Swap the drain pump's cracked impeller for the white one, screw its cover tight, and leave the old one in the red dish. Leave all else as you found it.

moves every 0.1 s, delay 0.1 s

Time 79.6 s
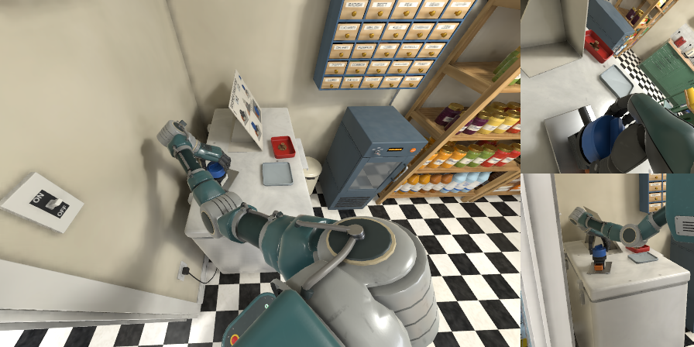C551 R454640374501600497597499522071t512501625i521586625m504588625r487583622l472583609e476605302 E460550

R499500497500501500500t501497500i500502500m500502500r500502500l500503500
Rt501493500i500512500m500511500r500512500l501507499
R500499498t502494500m500509500r500515499l501510498
Rt502498500r500512499
R501499499500498500500t501502500i500502500l500506498
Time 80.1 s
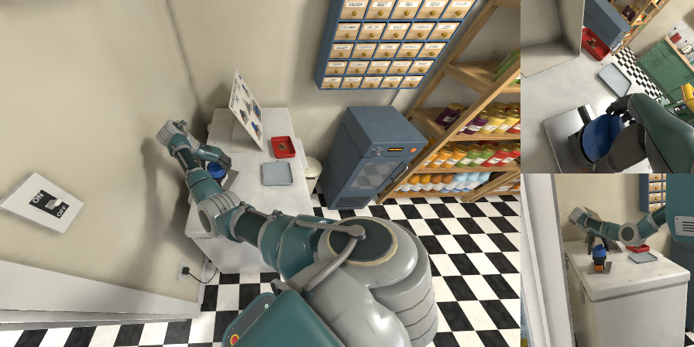C551 R454640374501600497598500522088t514494625i521598625m504598625r487597622l473594607e476605302 E460550

R500499499501485500500l499504498e511514498
R499499499501470500500e527528498
R498499498500455500500e548538504
R497500497500444501500e556538505
R497501495500438501500
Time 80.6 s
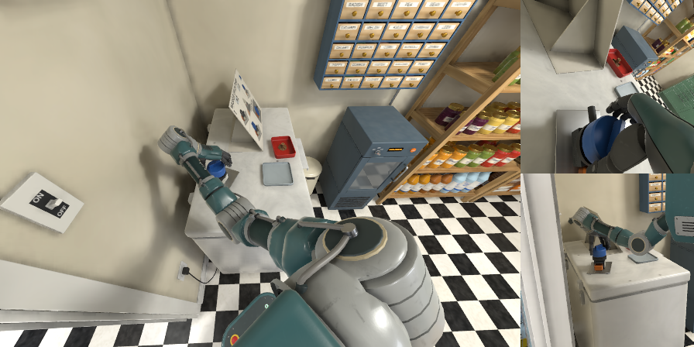C551 R454640374502600498577499563087t515496625i521598625m504598625r487598621l473595607e486614302 E460550

R497500495500437501500e557526502
R497499495500437500500e563515513
R499499496500437500500e563507518
R500499496499437501500e557500517
R500499496499437502500
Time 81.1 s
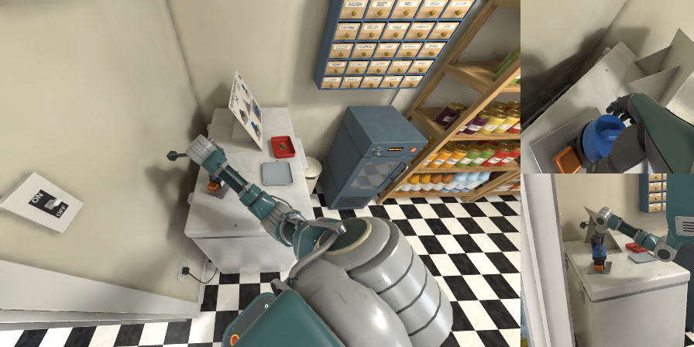C551 R452640372503600500467501595087t515496625i521598625m504598625r487598621l473595607e521626307 E460550

R501498496499437502500
R502498496499438502500
R503498498499438502500
R503498500498438501500e502474528
R504497501498438501500
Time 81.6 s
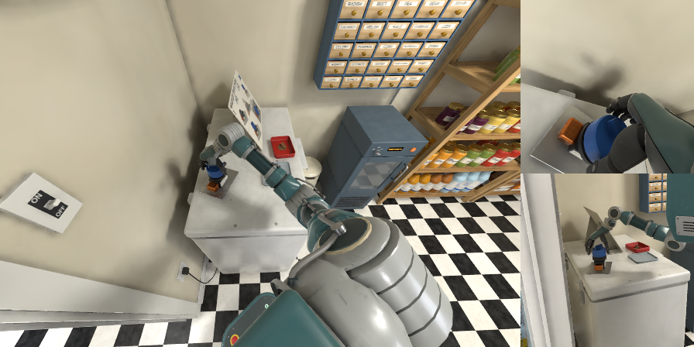C551 R453640371502600501401502514087t515496625i521598625m504598625r487598621l473595607e534616319 E460550

R503496501498438501500
R503497501499438501500
R502497502499439501500t500502500i500497500m500497500r500496500l500496502
R502496501499447501500t500507500i500492500m500491500r500491500l500491502
R502496501499459500500t500511500i500488500m500488500r500487500l500487502
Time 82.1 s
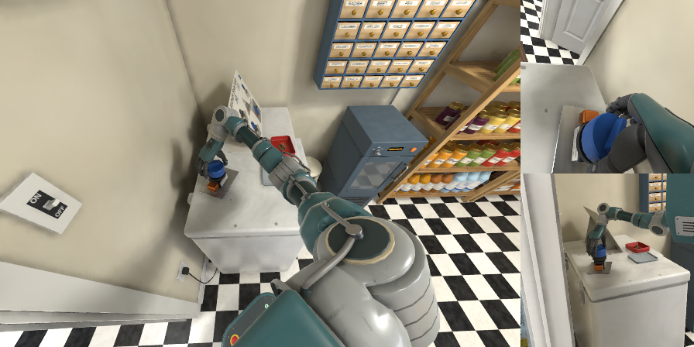C551 R454640371500600501432500426084t515497625i521596625m504596625r487596621l472593608e522602329 E460550

R502497500499476500500t500510500i500488500m500488500r500487500l500489501
R501497499500493500500t500510500i500488500m500488500r500487500l500495500
R500498498500513500500t500502500i500498500m500499500r500498500l500504500
R500499498500530499500t500512500i500495500m500498499l500505500
R499499497500547499500t501522499i499491500m500496499
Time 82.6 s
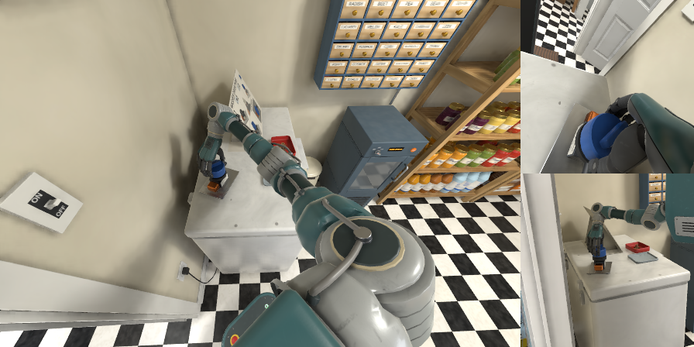C551 R455640371500600499441500420069t515504625i521587625m504588625r487582621l472585609e517597331 E460550

R498499497501558500500t501524499i499489500m500494499r501500500
R497499496501563500500t502524498i499487499m500491499r500497500l500498500
R496499496501563500500i500486499e533534472
R496499497501563501500r500497500e522530471
R496499498501564501500e510527472
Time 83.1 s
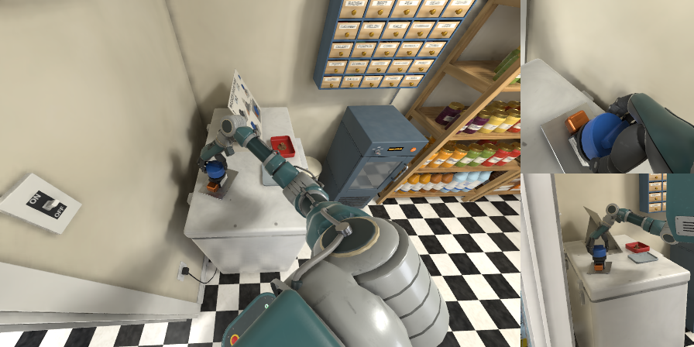C551 R453640371501600500400501500067t514505625i521587625m503588625r487582621l472584609e533612322 E460550

R496499498501564501500e495525474
R496498499501564500500
R496498500501563500500
R496498500501563500500
R497498501501564500500t504524498r500497500
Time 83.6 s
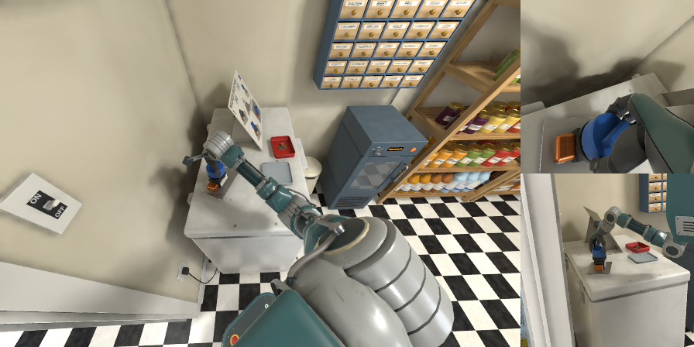C551 R452640372501600499455501589067t513505624i521587625m503588625r487582621l472583609e529624310 E460550

R497498501501564500500e449494496
R498497501501564500500e449485503
R499497502501563500500
R499497502501559500500
R499496502501554500500t505524498e438472490
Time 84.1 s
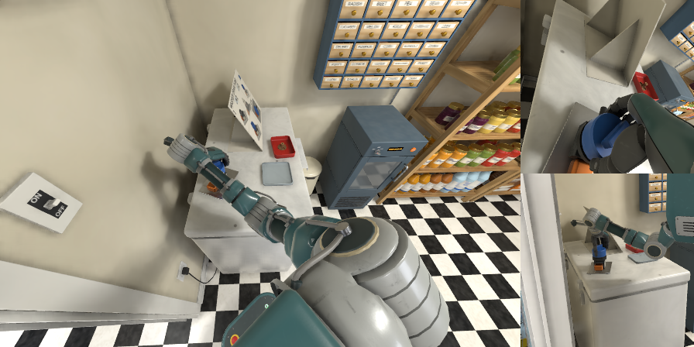C551 R453640373500600499559501581067t513505624i521587625m503588625r487582622l472583609e504621307 E460550

R500496502501549500500t503512500i500494500m501496500r500499500e435468483
R500496501501544499500t501500500i500501500m500501500r501500500e440463486
R499496499501531499500t501499500i500501500r500501500l500501500e459467495
R498497499501515499500t501498500i500501500m500501500r500501500l500502500e480480500
R499497498t501498500i500501500m500501500r500501500
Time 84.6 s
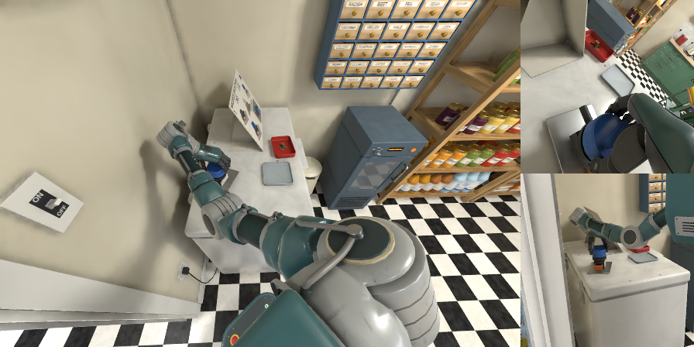C551 R454641374500600499597500523070t513504624i521588625m503590625r487584622l472584609e478607301 E460550

R499497497500501500500t500497500i500502500m500502500r500502500l500503500
Rt501492500i500510500m500508500r501511500l500509498
Rt501493500i500508500m501509500r501516499l500510497
R500500499i500506500m501505500r501511499l500508497
Rt501499500l500505498
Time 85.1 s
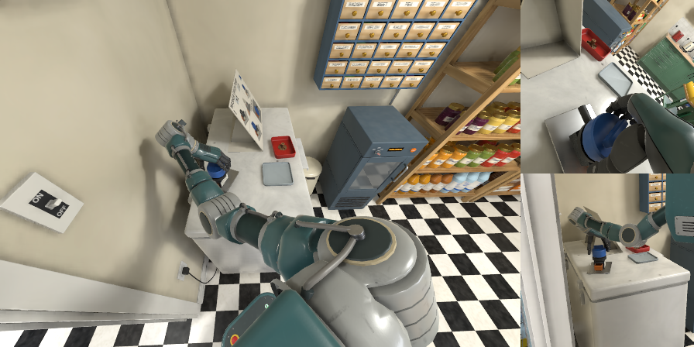C551 R453640374500600499598500521087t514496624i521597625m504599625r488597622l472594607e476606301 E460550

R500499499501491500500m500499500e508508500
R499499498501477500500e521522499
R500499498500460500500e542534504
R499500497500447500500e557538508
R498501495499439500500
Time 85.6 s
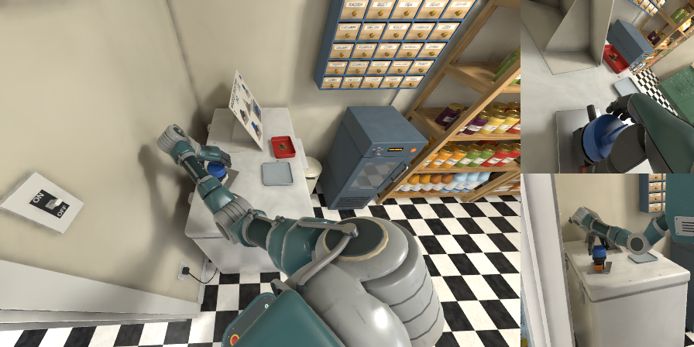C551 R453640374500600500582500557087t515495624i521598625m504598625r488599621l472598606e485614301 E460550

R498501494499437500500e557528501
R498499495500437500500e563517511
R499500496500437500500e566508518
R501500496500437501500e561501518
R501499496499437501500e553495517
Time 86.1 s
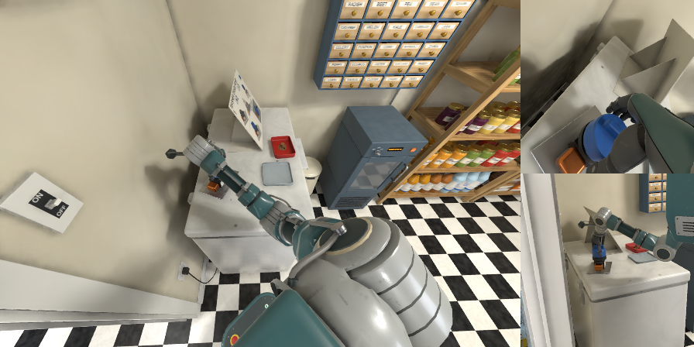C551 R452640372501600499476501597087t515495624i521598625m504598625r488599621l472598606e521626307 E460550

R502498496500438501500
R502498497499438501500
R503498499499438502500
R503498500499437502500
R503498501499437502500e491473527
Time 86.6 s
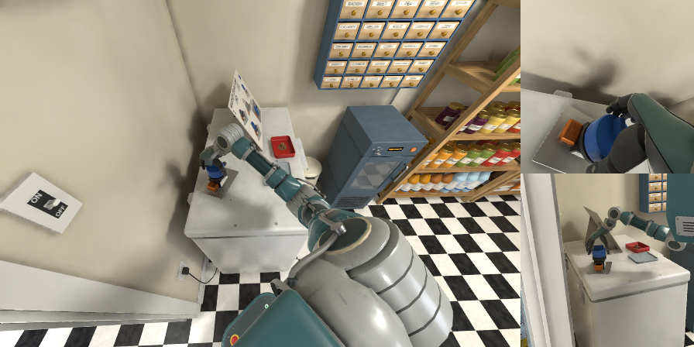C551 R453641371502600500403502523087t515495624i521598625m504598625r488599621l472598606e536616319 E460550

R503497501499438501500
R502497501499438501500
R503497502499438501500t500501500i500499500r500498500
R502496502499444501500t500506500i500493500m500494500r500492500l500495502
R501496501499453501500t500512500i500488500m500489500r500487501l500490504
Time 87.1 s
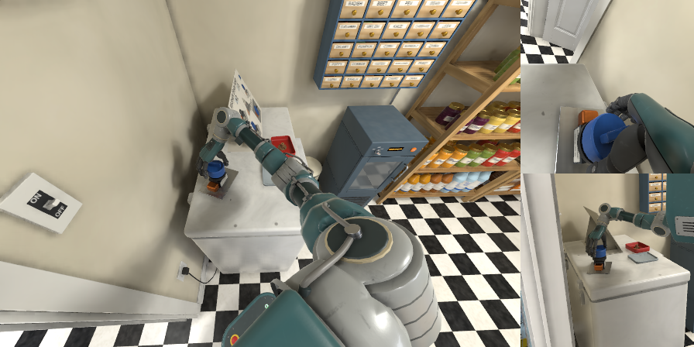C551 R454640371500600500427500432086t515496624i521597625m504598625r488598621l472598606e524603329 E460550

R501497500499469500500t500512500i500488500m500488500r500487501
R501497499500486500500t500511500i500488500m500488500r500487500l500491502
R500498498500506499500t499500500i500499500m500496500r500493500l501492500
R500498497501523499500t499509500i500495500m500499499r500499500l500497500
R499499497501540500500t500520499i499492500m500497499r500502500
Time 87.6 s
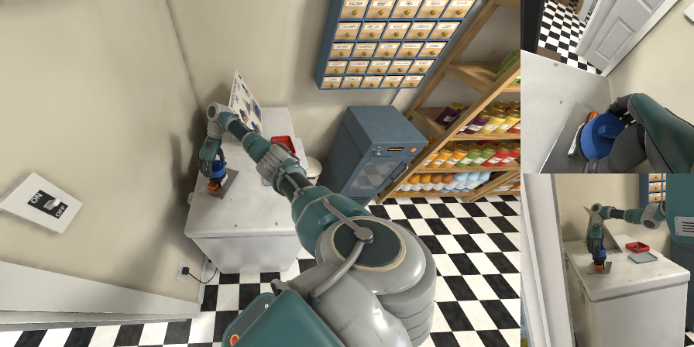C551 R454640371500600499449500414069t515503624i521587625m504588626r488581622l473583609e513594333 E460550

R499499497501553500500t501527498i499488500m500495499l500502500
R498499496500560500500r500498500
R497499496500563500500t503525498i499486499m500491499r500496500l500499500
R496499496501563501500e529530473
R495499497501563500500i500485499e516528473
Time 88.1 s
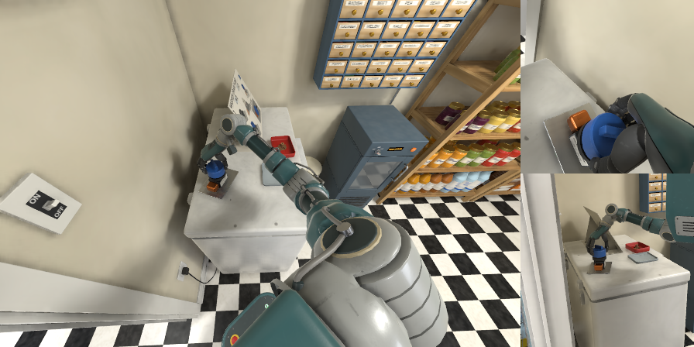C551 R453640371501600500400501503067t514506624i521587625m503589625r487582622l472584609e536613321 E460550

R495499498501563500500i500486499e500525474
R495499498501563500500e485523476
R496499499501563500500e471520477
R496499500501563500500
R497498500501563500500
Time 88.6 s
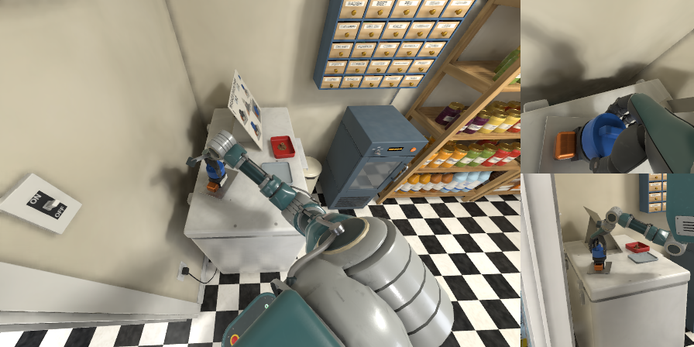C551 R452641372500600499448501585067t514506624i521587625m503588625r487582622l472584610e532623311 E460550

R497498501500563499500
R497498501500563499500t505525498
R498498501501563499500e440483497
R499497501501561499500
R499496502500558499500e441471499
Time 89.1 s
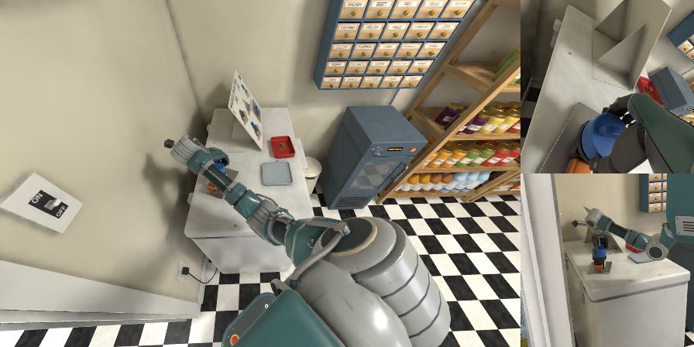C551 R453641373499600500552501585067t515505624i521587625m503588625r487582622l472584610e505623305 E460550

R500496502500553499500t503515500i500492500m500495500r500498500e435467490
R500496501500546499500t501503500i500499500m500499500r500499500e438462488
R499497499500535499500t501500500i500501500m500501500r500501500l500501500e454464493
R498497498500519499500t501499500i500502500m500502500r500502500l500502500
Rt501498500i500502500m500502500r500502500l500501500
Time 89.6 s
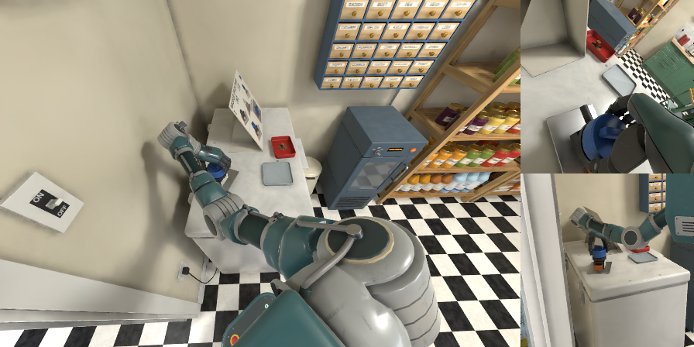C551 R454641374499600500598501521070t514504624i521588625m503590625r487584622l472585610e477606301 E460550

Rt501498500i500502500m500502500r500502500l500503500
Rt500494500i500508500m500507500r501510500l500509498
Rt500493500i500508500m501508500r501514499l500512496
Rm501505500
R500499497t501498500r500505499
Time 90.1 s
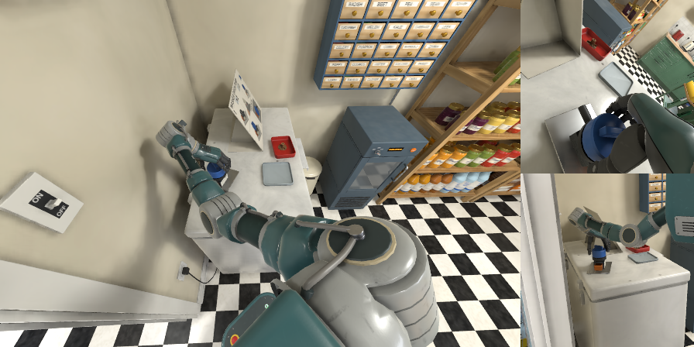C551 R453640374500600500598500521085t514497624i521597625m503598625r488596622l472595607e477606301 E460550

Rr500501500
hold
hold
R500499498500485500500e511513498
R499499498501469500500e528528499
